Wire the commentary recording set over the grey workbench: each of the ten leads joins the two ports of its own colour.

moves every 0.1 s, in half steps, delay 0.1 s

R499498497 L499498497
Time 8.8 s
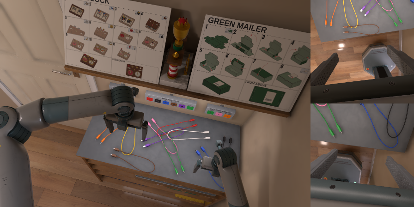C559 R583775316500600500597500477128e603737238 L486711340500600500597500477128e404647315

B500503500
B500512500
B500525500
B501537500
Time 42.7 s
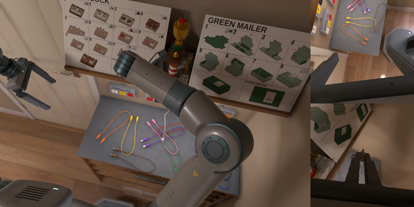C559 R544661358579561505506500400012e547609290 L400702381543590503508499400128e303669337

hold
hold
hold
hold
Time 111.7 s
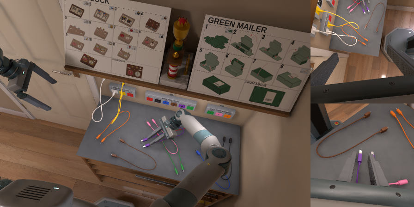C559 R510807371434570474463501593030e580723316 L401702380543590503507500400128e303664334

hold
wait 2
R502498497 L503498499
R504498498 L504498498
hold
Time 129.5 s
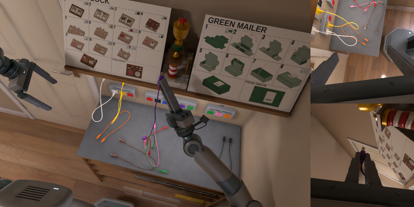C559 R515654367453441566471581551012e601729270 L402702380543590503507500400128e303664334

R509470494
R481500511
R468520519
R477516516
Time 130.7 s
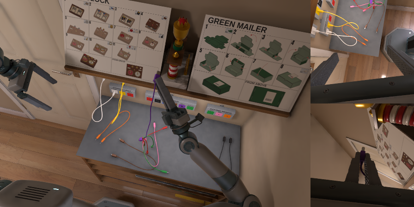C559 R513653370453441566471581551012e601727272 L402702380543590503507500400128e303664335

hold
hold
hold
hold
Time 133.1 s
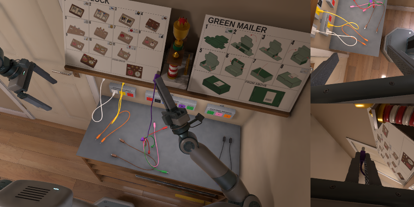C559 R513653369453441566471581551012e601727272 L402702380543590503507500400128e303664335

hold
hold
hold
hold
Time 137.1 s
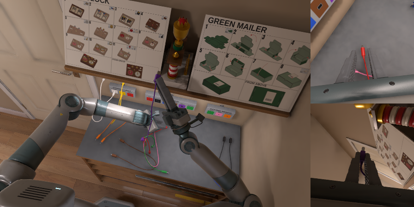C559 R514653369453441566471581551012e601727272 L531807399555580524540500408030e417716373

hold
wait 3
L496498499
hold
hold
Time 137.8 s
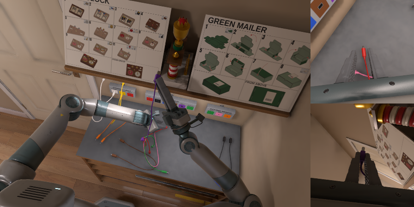C559 R513653369453441566471581551012e601727272 L531807399555580524540500408030e417716373

L497496498
hold
L497496498
L498500499
L506514499500502500500
L513528499
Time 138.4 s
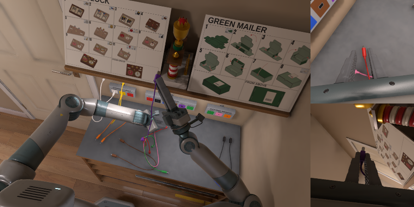C559 R513653369453441566471581551012e601727272 L531807399555580524540500408030e417717373

L517540499
L516542501500502500500
L509540501
L506534499
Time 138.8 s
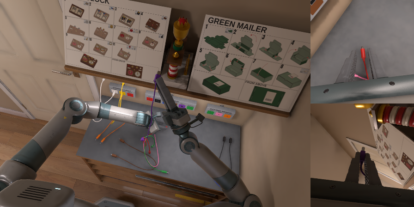C559 R514653369453441566471581551012e601727272 L534814399555580523539500408030e422722370

L501528498
L498520499
hold
hold
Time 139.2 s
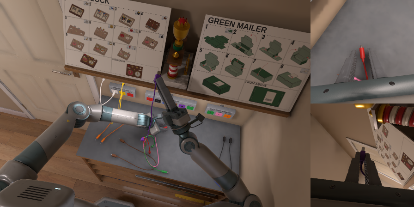C559 R513653369453441566471581551012e601727272 L535819400555580523538500408030e423726369

hold
L498500496501500498470
hold
hold
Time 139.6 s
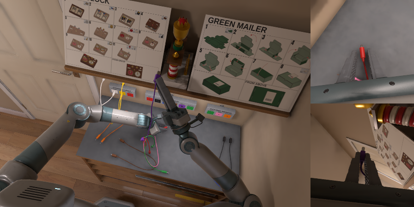C559 R513653369453441566471581551012e601727272 L534819400556580523538500408012e423726369

hold
hold
hold
hold
R512470489503498495500 L498480496e505484503
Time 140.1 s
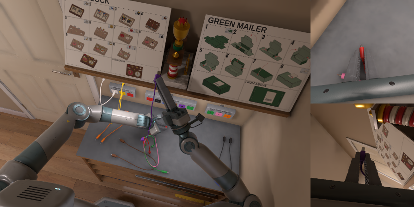C559 R513653369453441566471581551012e601727272 L534819400556579524538500408011e423726369

R529442481507496493500 L498462496497500501500
R545416472511494488500 L493448496494498498500
R550408469512494486500 L486450493487494494500
R550404469510494485500 L476462489479490488500
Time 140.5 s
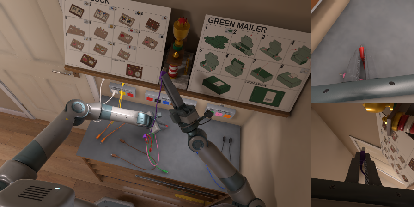C559 R521642366448441562474580554012e604723268 L534813399556580522540497408011e420721371

R551404471510494485500 L470474487471488483500
R551404471512494486500 L467482485466486479500
R552404470512494486500 L465486484462484477500
R552404470512492486500 L466486482462482477500e432526508
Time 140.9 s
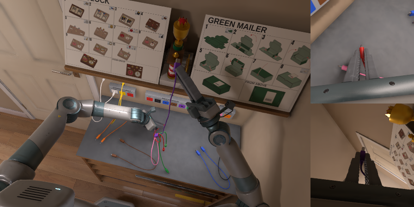C559 R530625361440443556480579558012e604719269 L529809397563576512546475415011e410723374

R553404468512492486500 L465486484462482477500e435530504
R553404468512494486500e488480557 L466484482464484478500
R550406469512494486500e488472562 L467486485466486479500
R546412471511494488500e489466555 L473488487472488484500
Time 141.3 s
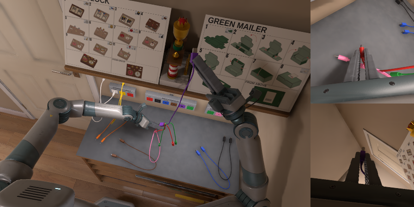C559 R540609356433445550484576563012e603715277 L523807395572569503549451428011e398728374

R542420473509494489500e490458551 L480492491481490489500
R536432476508496491500
R531442480507498493500 L494498494497498498500
R526450483504498493500
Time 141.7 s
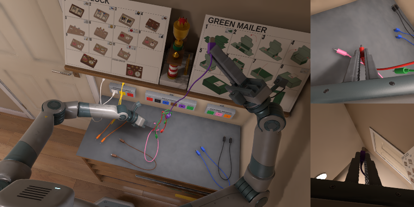C559 R547597352428447545487574566012e602708284 L521806394575566500550443435011e393731374

R522456486504498493500
R520456485504496493500
R519456486504496493500
R520456485504498493500
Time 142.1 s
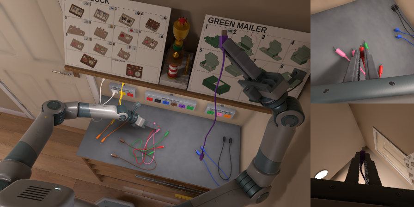C559 R552589350425449542488573568012e601701288 L521806394575566500550443435011e393731374

R520458485504498493500
R520458485504498493500
R519460486503498495500
R515468488503498495500
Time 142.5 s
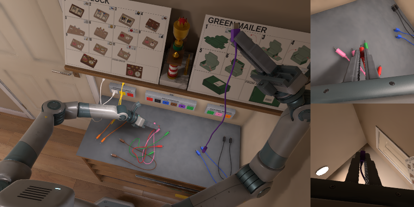C559 R556582348422451539490571570012e599694291 L521806394575566500550443435011e393731374

R508476491
hold
R498492496
hold
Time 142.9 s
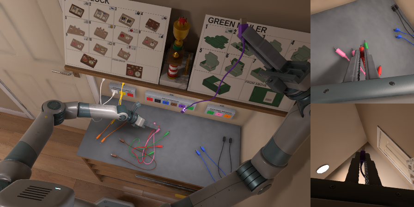C559 R558580347421452538491571570012e599691292 L521806394575566500550443435011e393731374

hold
hold
hold
hold
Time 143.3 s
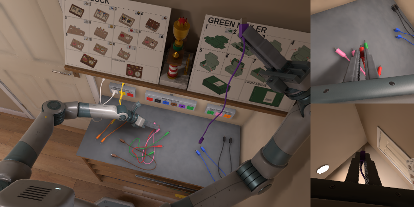C559 R558580347421452538491571570012e599691292 L521806394575566500550443435011e393731374

R494498498
R492498497 L498498496
hold
hold
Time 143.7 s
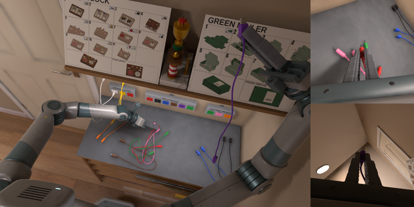C559 R557580347421452538491571570012e599691292 L521807394575566500550443435011e393731374

hold
hold
hold
hold
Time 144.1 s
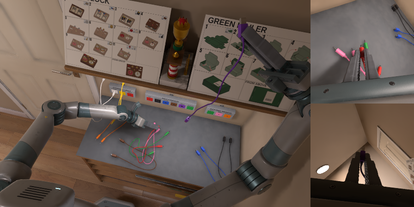C559 R557580347421452538491571570012e599691292 L521807394575566500550443435011e393731374

hold
hold
hold
hold
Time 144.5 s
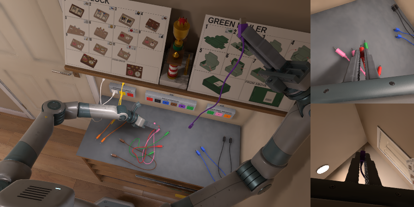C559 R557580347421452538491571570012e599691292 L521807394575566500550443435011e393731374

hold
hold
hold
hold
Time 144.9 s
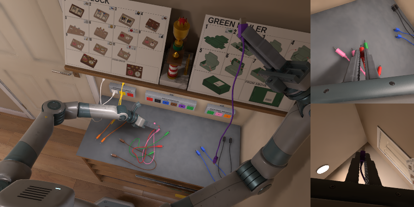C559 R557580347421452538491571570012e599691292 L521807394575566500550443435011e393731374

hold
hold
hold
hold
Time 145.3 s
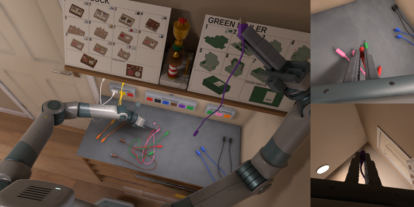C559 R557580347421452538491571570012e599691292 L521807394575566500550443435011e393731374

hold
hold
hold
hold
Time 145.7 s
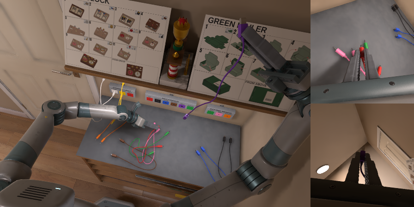C559 R557580347421452538491571570012e599691292 L521807394575566500550443435011e393731374

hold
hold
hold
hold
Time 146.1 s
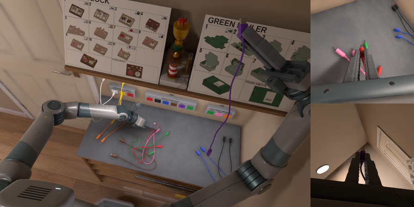C559 R557580347421452538491571570012e599691292 L521807394575566500550443435011e393731374

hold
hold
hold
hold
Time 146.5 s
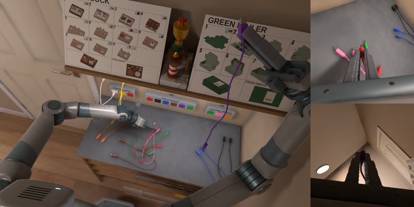C559 R557580347421452538491571570012e599691292 L521807394575566500550443435011e393731374

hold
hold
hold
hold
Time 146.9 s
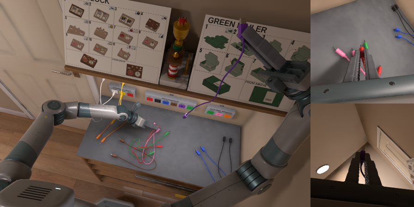C559 R557580347421452538491571570012e599691292 L521807394575566500550443435011e393731374

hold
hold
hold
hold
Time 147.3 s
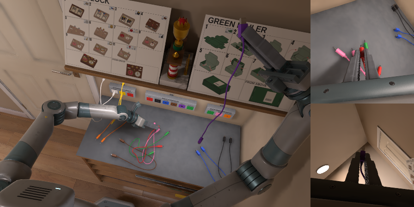C559 R557580347421452538491571570012e599691292 L521807394575566500550443435011e393731374

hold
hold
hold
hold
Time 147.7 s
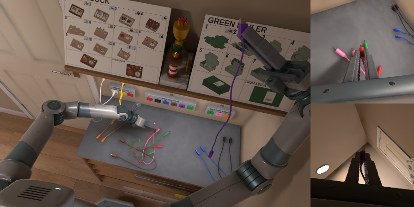C559 R557580347421452538491571570012e599691292 L521807394575566500550443435011e393731374

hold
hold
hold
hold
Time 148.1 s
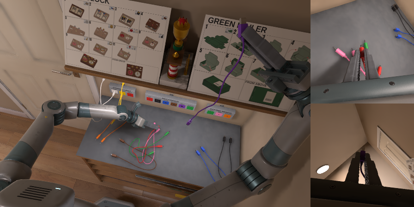C559 R557580347421452538491571570012e599691292 L521807394575566500550443435011e393731374

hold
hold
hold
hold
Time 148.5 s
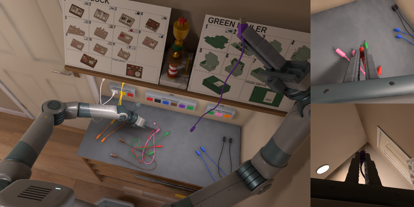C559 R557580347421452538491571570012e599691292 L521807394575566500550443435011e393731374

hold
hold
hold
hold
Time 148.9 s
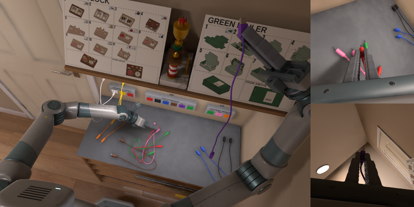C559 R557580347421452538491571570012e599691292 L521807394575566500550443435011e393731374

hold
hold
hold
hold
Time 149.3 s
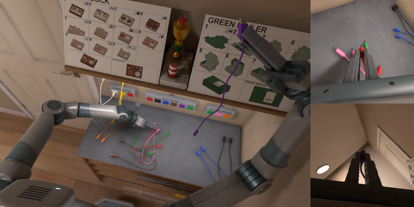C559 R557580347421452538491571570012e599691292 L521807394575566500550443435011e393731374

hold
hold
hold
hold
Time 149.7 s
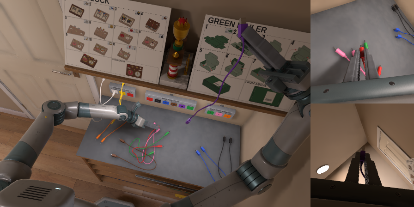C559 R557580347421452538491571570012e599691292 L521807394575566500550443435011e393731374

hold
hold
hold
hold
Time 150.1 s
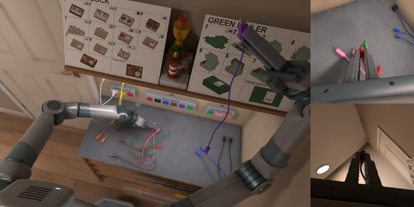C559 R557580347421452538491571570012e599691292 L521807394575566500550443435011e393731374

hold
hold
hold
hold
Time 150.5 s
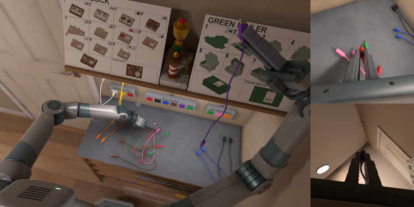C559 R557580347421452538491571570012e599691292 L521807394575566500550443435011e393731374

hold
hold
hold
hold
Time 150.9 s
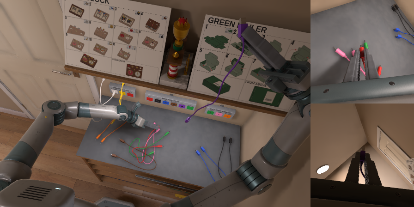C559 R557580347421452538491571570012e599691292 L521807394575566500550443435011e393731374

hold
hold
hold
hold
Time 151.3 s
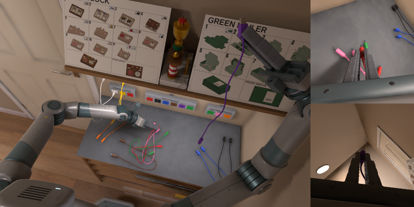C559 R557580347421452538491571570012e599691292 L521807394575566500550443435011e393731374

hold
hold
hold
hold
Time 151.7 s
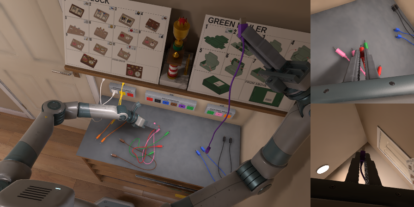C559 R557580347421452538491571570012e599691292 L521807394575566500550443435011e393731374

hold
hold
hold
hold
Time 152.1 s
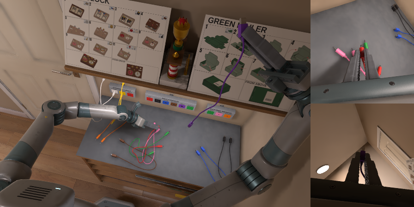C559 R557580347421452538491571570012e599691292 L521807394575566500550443435011e393731374

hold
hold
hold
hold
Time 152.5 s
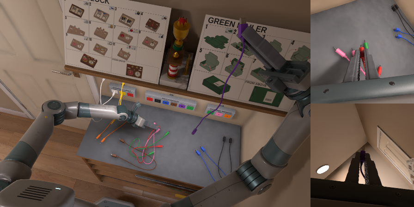C559 R557580347421452538491571570012e599691292 L521807394575566500550443435011e393731374

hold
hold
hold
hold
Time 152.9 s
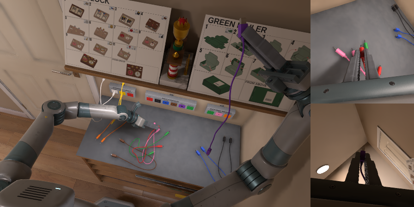C559 R557580347421452538491571570012e599691292 L521807394575566500550443435011e393731374

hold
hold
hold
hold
